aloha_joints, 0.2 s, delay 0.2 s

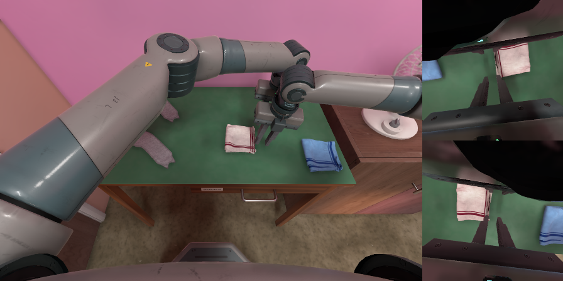R joints 78 45 -91 122 75 -82 86, 517 -183 161, 7 8 -99, -14 -99 -9, 24. L joints 88 -18 -104 53 96 -84 -118, 605 -198 160, -4 10 -99, 15 98 9, 24. Torso joints 690. Base. Head 0 54. Camera 129 -3 710, 58 0 -82, 0 -100 0
[1.530, -0.306, -1.813, 0.927, 1.679, -1.463, -2.065, 0.19, 1.370, 0.793, -1.580, 2.131, 1.314, -1.423, 1.498, 0.19, 0.690, 0.000, 0.000, 0.000, 0.001, 0.949]

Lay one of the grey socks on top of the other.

[1.548, -0.243, -1.763, 1.013, 1.693, -1.425, -2.048, 0.19, 1.438, 0.745, -1.607, 2.123, 1.362, -1.512, 1.535, 0.19, 0.690, 0.000, 0.000, 0.000, 0.001, 0.949]
